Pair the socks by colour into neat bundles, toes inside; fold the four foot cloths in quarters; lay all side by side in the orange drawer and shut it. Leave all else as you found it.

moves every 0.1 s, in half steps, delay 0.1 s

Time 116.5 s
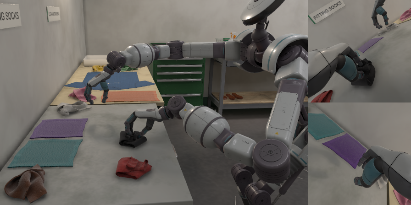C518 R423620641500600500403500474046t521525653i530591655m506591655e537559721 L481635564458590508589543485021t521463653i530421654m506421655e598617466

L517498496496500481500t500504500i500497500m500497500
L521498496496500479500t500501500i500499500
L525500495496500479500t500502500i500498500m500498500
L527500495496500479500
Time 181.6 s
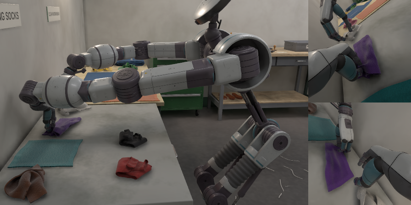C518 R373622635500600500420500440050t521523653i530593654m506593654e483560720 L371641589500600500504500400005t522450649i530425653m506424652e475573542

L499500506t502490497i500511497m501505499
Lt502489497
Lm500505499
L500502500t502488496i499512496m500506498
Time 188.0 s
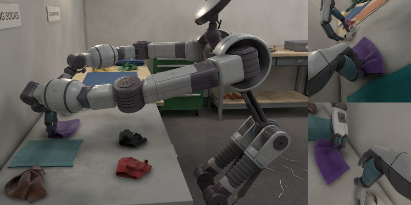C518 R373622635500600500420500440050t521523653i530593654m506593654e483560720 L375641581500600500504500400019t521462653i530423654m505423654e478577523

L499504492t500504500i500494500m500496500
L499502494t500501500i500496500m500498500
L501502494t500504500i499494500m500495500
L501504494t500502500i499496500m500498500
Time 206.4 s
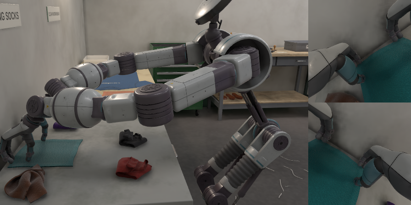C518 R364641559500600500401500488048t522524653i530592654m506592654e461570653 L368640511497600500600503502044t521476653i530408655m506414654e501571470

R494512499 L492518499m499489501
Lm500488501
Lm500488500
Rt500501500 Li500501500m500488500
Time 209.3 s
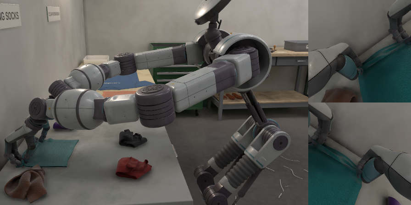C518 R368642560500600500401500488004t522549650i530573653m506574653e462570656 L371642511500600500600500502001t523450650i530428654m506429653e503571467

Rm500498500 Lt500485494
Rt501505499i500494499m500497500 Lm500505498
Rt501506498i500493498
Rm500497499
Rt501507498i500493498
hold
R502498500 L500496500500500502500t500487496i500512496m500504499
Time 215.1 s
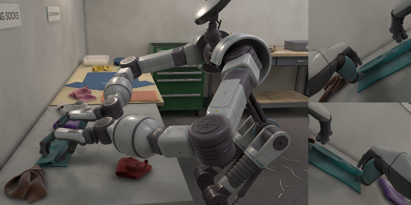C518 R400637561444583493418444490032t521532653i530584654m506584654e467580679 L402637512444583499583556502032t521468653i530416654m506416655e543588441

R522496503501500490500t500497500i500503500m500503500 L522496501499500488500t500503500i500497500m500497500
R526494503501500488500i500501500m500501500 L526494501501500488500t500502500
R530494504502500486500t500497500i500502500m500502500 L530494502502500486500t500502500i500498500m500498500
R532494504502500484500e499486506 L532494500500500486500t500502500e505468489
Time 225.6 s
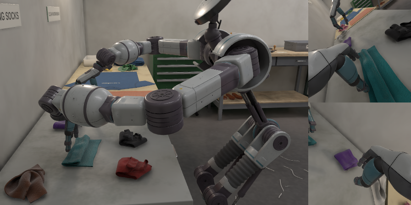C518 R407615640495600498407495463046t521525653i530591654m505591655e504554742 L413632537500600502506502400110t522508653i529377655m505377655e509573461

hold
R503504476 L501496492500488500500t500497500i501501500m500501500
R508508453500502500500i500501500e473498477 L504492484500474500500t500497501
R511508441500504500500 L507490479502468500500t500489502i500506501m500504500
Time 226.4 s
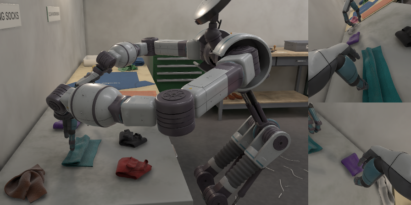C518 R410618623495600499406495467046t521525653i530591654m505591655e494556733 L414630532499600502537503407098t522501653i530382655m505383655e519571452

R509510443500506500500 L506494483500470500500t500495500i500504500m500505500e529480473
R509510445500504500500 L506494481502470500500i500504500m500504500e529484475
R509510445500504500500 L506498481502470500500m500505500
R508512447500506500500 L506498483500470502500t499496500i500504500
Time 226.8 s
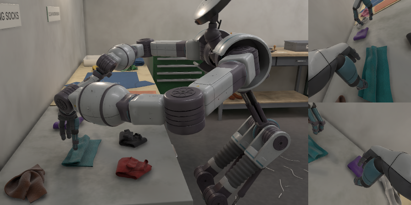C518 R412620611496600498405495471047t521524653i530592654m505592655e487557725 L415629528499600503558503418088t522496653i530387655m506388655e525567447

R508512447500506500500 L506498483500470502500t500498500i500501500m500501500
R508512447500504500500 L506498485500470500500t500489500i500506500m500503499
R509512445500504500500i500501500e468504452 L506500483500468500500t500499500i500502500m500503500
R509512443500506500500 L508502483500468502500t500497500i500504500m500504500
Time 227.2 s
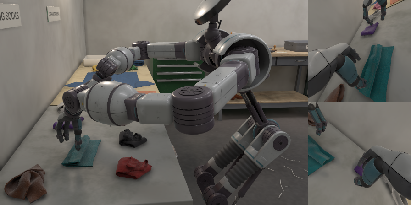C518 R414623599496600498403496474047t521524653i530592654m505592655e480560716 L417629525498600502575503434077t522489654i530392655m506392654e530565443

R511512443502506500500 L509504479500466502500t500498500m500501500
R511512439500506500500 L509504479500462500500t500489500i500507500m500503500
R511512439500508500500t500499500m500501500e471508444 L511504479500462500500t500499500i500501500e520492488
R511512439500508500500e471506440 L510506481500462502500t500499500i500503500m500505500e517494490
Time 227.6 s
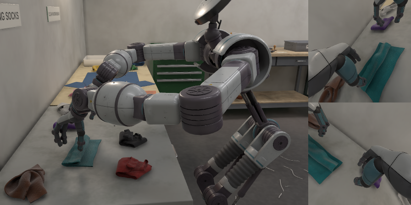C518 R416625586496600499402496480048t521524653i530592654m505592655e474562704 L419630520497600502590503456068t522484654i530396655m506395654e535564440

R511512439500506500500e473510440 L508506483500462502500t500498500i500502500m500501500
R511514441500506500500e475512441 L508508481500464500500t500489499i500508500m500503500
R509514445500506502500i500501500 L508508483500466500500t500499500i500501500
R508514449500506502500 L508510485498470500500t499500500i500503500m500505500
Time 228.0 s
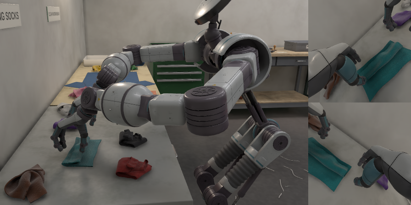C518 R418628573496600499401496484049t521523653i530593654m505593655e468564692 L420631516496600501598504482060t522480653i530401655m506398654e538565439

R510516455500506500500 L508510487498476500500t500498500i500503500m500502500
R507516461 L505510491500482502500t501490499i500507499m500502500
R504518468500502500500 L505512495500486500500t500499500i500502500m500502500
R505520476e493506473 L502516498t500501500i500501500m500501500
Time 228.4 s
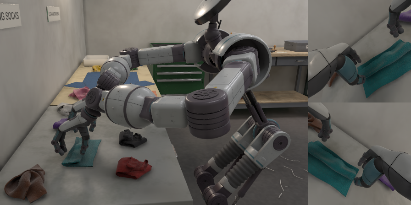C518 R420632565496600499401496487049t521523653i530593654m505593655e466568683 L422633514496600501600504497052t522476653i530405654m506401654e538567438

R502522482 L500516500498498500500t500498500i500503500m500502500
R502526486 L500520500t499500500i500502500
R501530490 L500522500t500499500m500505500
R500524496 L500522500t500497500i500502500m500502500
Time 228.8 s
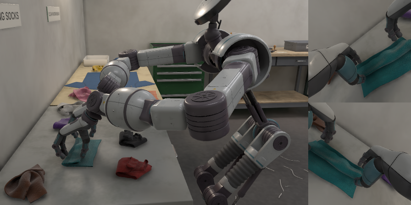C518 R420637561496600499401496488049t521523653i530593654m505593655e465571680 L422637514496600500600504498051t521477653i530406655m506404654e538568439

R500518498 L500518500t500501500i501500500
R502516500 L500514500t500501500i500501500m500501500
R500512500 L500512500i500499500e500500500
R500508500 Le498494500
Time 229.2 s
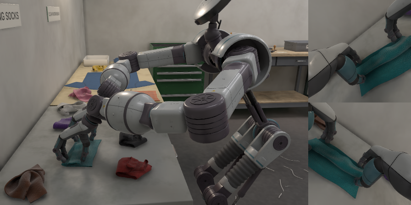C518 R420640561496600499401496488050t521523653i530594654m505593655e466573679 L422641514496600500600504498050t521477653i530407655m506406654e538570439

R500506500 L500504500
hold
R500500500
Ri500499500 Lt500499500i500501500m500501500
Lt500497500i500502500
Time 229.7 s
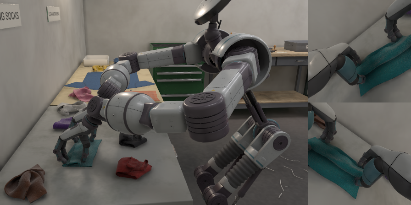C518 R420641561496600499401496488049t521523653i530593654m505593655e466573679 L422641514496600500600504498050t521477653i530407655m506406654e537569439

Lt500493499i500504499m500502499
Ri500499500 Li500504499
Rt500502500m500498500 Lt500494500i500504500m500503500
Rm500499500 Lt500495499i500503500
Rt501506499i500496499m500497499 Lt500497500i500503500m500502500
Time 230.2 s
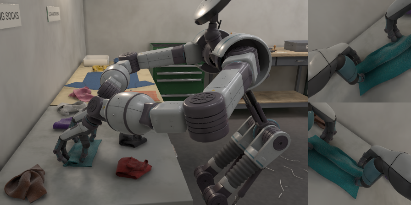C518 R420641561496600499401496488048t521524653i530592654m505592655e466573679 L422641514496600500600504498040t521470653i530411654m506409654e537569439

Rt501510499i500494499m501496499 Lm500502500
Rt501511498i500493499 Lm500502500
Rt501513498i500492499m500495499
Rt501512498i500491499m500494499 Lt500498500i500502500m500502500
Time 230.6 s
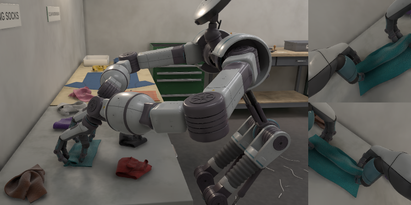C518 R420641561496600499401496488033t522534652i530586653m506588654e466573679 L422641514496600500600504498036t521468652i530413654m506411654e537569439

Rt500510498m500494499 Lt501494499i500505500m500503500
Rt500509498i500493499m500494499 Lt501488497i500509498m500505499
Ri500494499m500495499 Lt502481495i500513497m500508498
Rt500507499i500493499m500495500 Lt501483495i500512497m500507498
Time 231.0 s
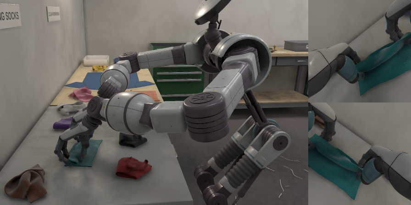C518 R420641561496600499401496488012t523547649i530577652m506581653e466573679 L422641514496600500600504498023t522460651i530420653m506415653e537569439

Rt500506499m500495500 Lt501487497i500509498m500506499
Rt500508498i499493499m500495500 Lt501491497i500508498m500505499
Rt500509497i499492498m500494499 Lt500491498i500508498m500505500
Rt501510497i500491498m500495499 Lt500490497i499510497m500505499
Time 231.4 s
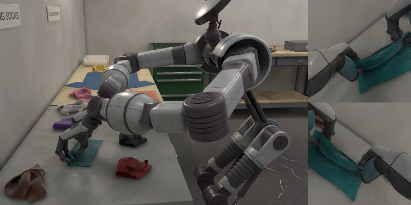C518 R420641561496600499401496488004t523550649i530574653m506576653e466573679 L422641514496600500600504498008t523451649i530425652m506422652e537569439

Rt501511496i500490497m500495499 Lm500505499
Rt501512496i500490497m500495499 Lt500489497i500511497m500505499
Rt501513496i500489497m500495499
Ri500489496m500495498 Lt501488496i500512497m501505499
Rt501514495i499488496m500494498 Lt500487495i499513496m501506498
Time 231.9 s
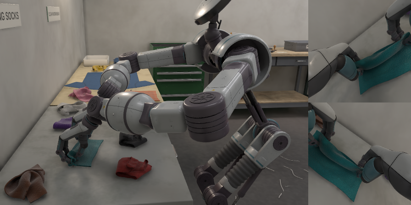C518 R420641561496600499401496488001t523551650i530573653m506572653e466573679 L422641514496600500600504498006t524450650i530425653m506424653e537569439

Rt501515495i499487496
Li500513496m500506498
Rt501515494m501495498
Rt501516494i500486495m501494498 Lm500506498
Lt500486495i499513496m500506498
hold
Ri499486495m500494498 Lt500485495i499514496m500506498
Li500514495m501507498
Rt501517494
Ri500485495 Lt501484494i500515495
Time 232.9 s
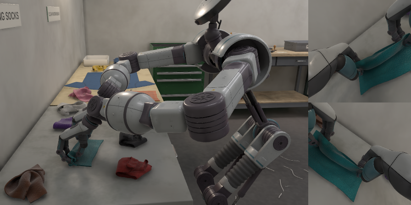C518 R420641561496600499401496488000t523551651i530572654m505570653e466573679 L422641514496600500600504498005t523451651i530426654m506426654e537569439

Rt501518493 Lm500507497
Rm501493498 Lt501483494
hold
R498500500t501517494 L500504498t500484494
R496490500t500515494i499487495m500494497 L498494498t500487496i500513496
R494480499t500514495i499488496m500495498e496482498 L496482500t500488496i500512496m500506498
R494472499t500513496i499489496 L494472499t500489496i499511496m500505498
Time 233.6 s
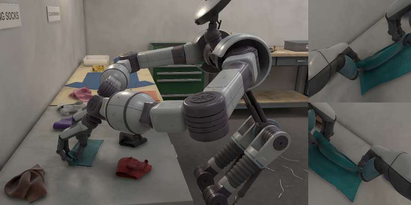C518 R419639561496600499401496488000t523550652i530572654m506569654e465571679 L421639514496600500600504498004t523451651i530427655m506427654e537568439

R494470499t500512496 L494468499t500489496
R496470500t500511496 L494470499t500490497
R494470499 L494470499t500490497i500510497
R494470499 L494470499
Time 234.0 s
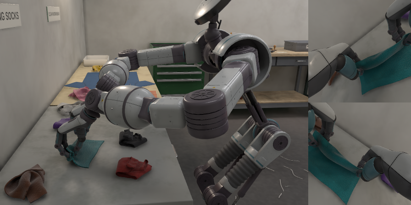C518 R418632561496600499401496488000t523550652i529572654m506569654e465568679 L420632513496600500600504498005t523452652i529427654m505427654e537566439

R494474499i500490497 L494472499t500491497
R496484500t500510497 L496484500
Rm500496499 L498494500
R500500500
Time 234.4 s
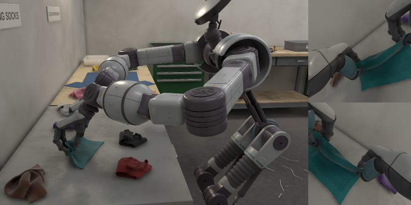C518 R418629561496600499401496488000t523550652i530571655m506569654e465567679 L419629513496600500600504498005t523452652i530427655m505427654e537565439

Rt500511496e498492498
Rm501496498
hold
hold
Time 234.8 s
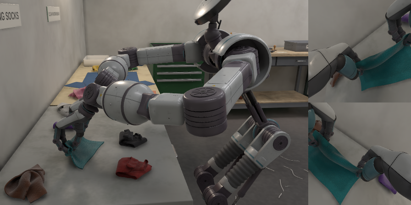C518 R418629561496600499401496488000t523550652i530571655m506569654e464566679 L419629513496600500600504498005t523452652i530427655m505427654e536565439

hold
hold
R500498498
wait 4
R490508499499500510500 L492508499501500510500
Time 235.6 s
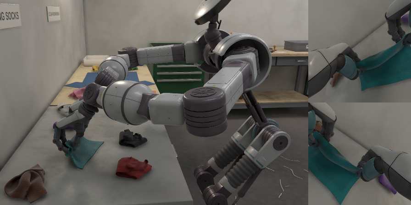C518 R418629561496600499401496488000t523550652i530571655m506569654e464566679 L419629513496600500600504498005t523452652i530427655m505427654e537565439

R480514498498500520500 L484514496502500520500i500509497
R478520497497500524500 L480518496501500524500
R478518497497500524500 L480518498501500524500e515518496
R480518498497500524500 L482518498501500524500
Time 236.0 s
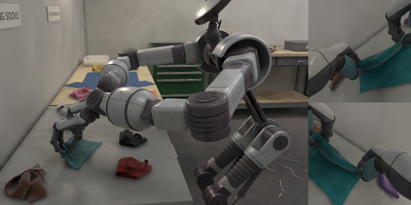C518 R412632560480598497403480488000t523550652i530571655m506569654e465569679 L415632513480598501598520498005t523452652i530427655m505427654e539569438

R478514497497500526500 L482516498499500526500
R478516497497500526500e502518496 L482516498499500526500
R476518497497500526500e502518496 L482516498501500526500
R474516497497500526500e503520492 L480516496501500526500
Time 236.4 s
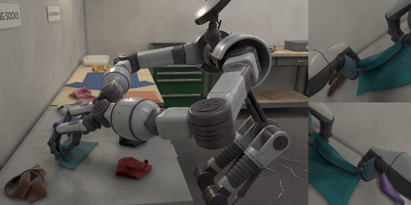C518 R407635559463593495408462489000t523550652i530571655m506569654e466573679 L410635512463593501593537498004t523451652i530427655m505427654e542575438

R474516497497500526500 L480516496501500526500
R478514497497500526500 L484516498501500526500
R486516498497500526500 L490516499501500526500
R492512499497500526500e505524495 L496514500501500526500
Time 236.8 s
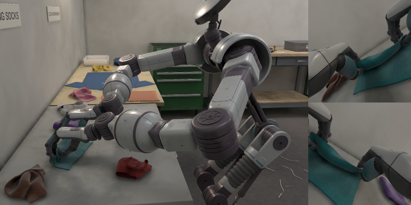C518 R401637559446584493417446490000t522550652i530571655m506569654e467579677 L406637512446584501584554499004t523451651i530427655m505427654e546584439

R502514502497500526500e505524495 L502514500501500526500
R508514503497500526500e507528495 L510514501501500526500
R512514501497500524500e507528495 L514514502501500526500
R510508501498500516500
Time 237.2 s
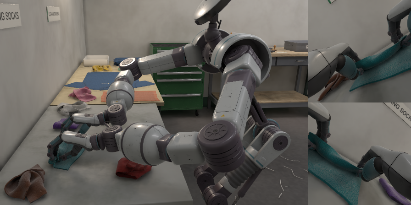C518 R402639559432572491428431491000t522550652i530571655m506569654e468584676 L407639512431573502573569499004t523451651i530427655m505427654e552594441

R504504500 L502504500499500506500
L498498500
hold
hold
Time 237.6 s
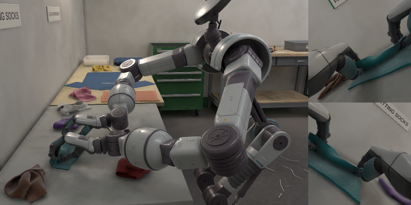C518 R402640559430571491430429491000t522550652i530571655m506569654e468585676 L407640512429571501571571499004t523451651i530427655m505427654e552596441

R500498500500500498500 L500500500500500498500
R500498500500500496500t500506498i500492497m500497498 L500498500500500496500t500493498m501504499
R500498500501500494500t499498500i500498499m500502499 L500496500501500494500t499496499i499507498m501503499
R500498500501500494500t499495501i500500499m500503500 L500496500501500494500t499503501i500502499m501500500
R500496500501500494500t499491501i500504500m500506500 L502498500499500494500t499508502i500497500m500497500
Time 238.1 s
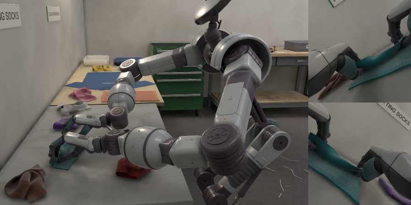C518 R402640559432573491428431491002t522548652i530571655m506570654e468585676 L407640512432573502573568499005t523452652i530427655m506427654e552594440

R502498500501500494500i500502500m500504501 L502498500499500494500i500498500m500499500
R502498500501500494500t500493501i500505501m500505501 L502498500501500494500t499509501i500494500m500495500
R502498500501500492500t500498500i500502500m500501500 L502498500501500494500t499503500i500499500m500499500
R500498500501500492500t500495500i500505500m500504500 L502498500499500494500t500504500i500497500m500496500
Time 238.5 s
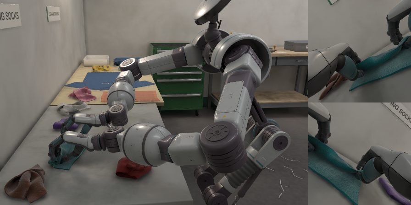C518 R403639559435576492425435490015t521540653i530575655m506576655e468584677 L408639512435576501576565499017t522460653i530423655m506423654e551592440

R502498500501500494500t500495500 L500498500499500492500t500504500m500498500
R504500500501500494500t500497500 L502500500501500492500t500504500
R504500500501500492500 L504500498501500492500t500503500
R508500501501500492500e498488504 L508500499499500494500t500503500
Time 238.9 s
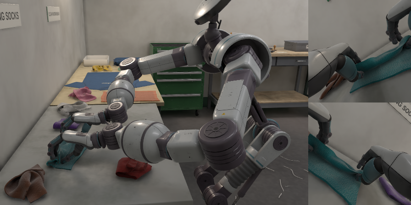C518 R404639559439579492422439490022t521537653i530579655m506579655e468583677 L408639512439579501579561499021t521462653i530421655m506421654e550589439

R512500501501500492500 L512498499499500494500
R516498502501500492500 L516500500501500492500e501478492
R518498504501500492500t501499501 L518500498501500490500t500502501
R520498502501500492500 L520498498499500492500i500501500
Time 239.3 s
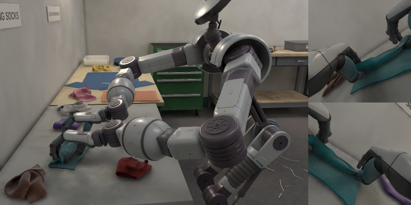C518 R407639559444583493418444490022t521537653i530579655m506579655e467581678 L411639512443582501582557499023t521464653i530421655m506421655e550585438

R522500503501500492500 L524500501499500492500t500497499i500503499m500502499
R524500503501500492500 L524500501499500490500t500495499i500504499
R524498503501500490500t499500500e498490504 L522500499499500490500t500497499
R522498503501500490500 L522498499501500490500i500501500m500501500
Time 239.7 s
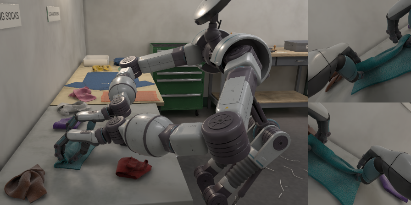C518 R412639560449586493415449489022t522537654i530579655m506579655e468580680 L416639512449586501586551498018t522461652i530424654m506422654e552582436

R522498503501500490500 L522498501501500490500
R520500502503500490500 L518498500499500490500t500501500
R516500502503500488500 L516500500499500490500i500499500
R512498501501500488500 L512498499499500488500t500502501
